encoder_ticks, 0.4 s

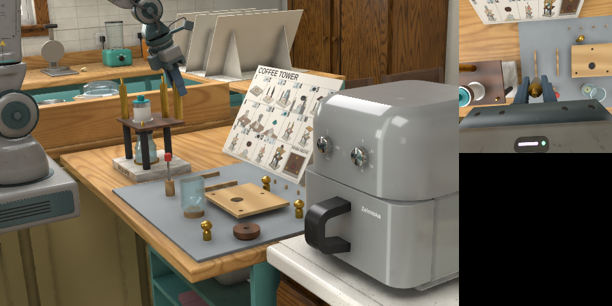R joints -6 0 -13 124 5 37 -13, 481 -43 1153, 33 1 -94, 3 -100 0, 21. Torso joints 599. Base. Camera -154 -1482 1422, 46 85 -27, 87 -48 -5
1984,2050,1899,3459,2103,2468,1905,21,599,0,0,2048

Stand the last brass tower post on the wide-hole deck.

1905,1948,2009,3509,2049,2509,2026,0,599,0,0,2048
